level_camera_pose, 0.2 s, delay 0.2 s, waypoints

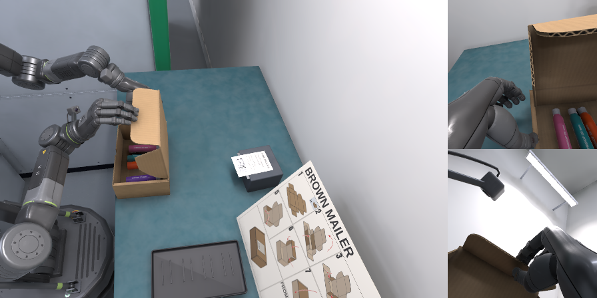R -187 568 542, 98 13 15, 13 -99 2, 9, tips 15 32 123, 19 55 126, 4 58 124, -14 57 122, -27 56 109. L -192 716 677, 20 89 -41, -91 1 -42, 61, tips 15 -8 124, 21 -84 125, 4 -84 125, -12 -84 122, -28 -87 109. Base. Camera 1671, 7 79 61, 100 -9 0
R453642386598513515513401502009t500500500i500500500m500500500r500500500l500500500 L452679419520589459409501458061t500500500i500500500m500500500r500500500l500500500 B500500500

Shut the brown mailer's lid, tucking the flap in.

R446631384596523515523403503058t500477501i502529499m500525502r501524500l499528501 L451680419520589459409502458063t497503500l500501500
